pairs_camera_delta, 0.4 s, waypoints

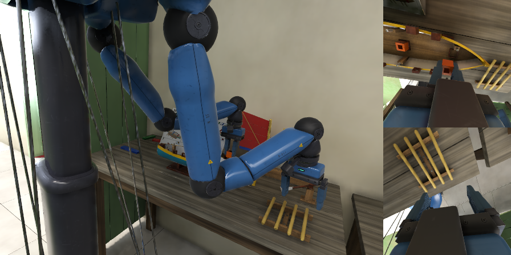R 345 220 692, 6 95 30, 69 18 -71, 94. L 178 116 1017, -9 96 25, 85 21 -49, 25. Base. Camera 529, 7 -96 -26

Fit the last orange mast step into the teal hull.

R: position x=-1 y=+0 z=+0 | L: position x=+15 y=+52 z=+3 rotation rx=-0.1 ry=-0.4 rz=-0.5 grip=-25 | base forward=+0 left=+0 turn_left=+0.0
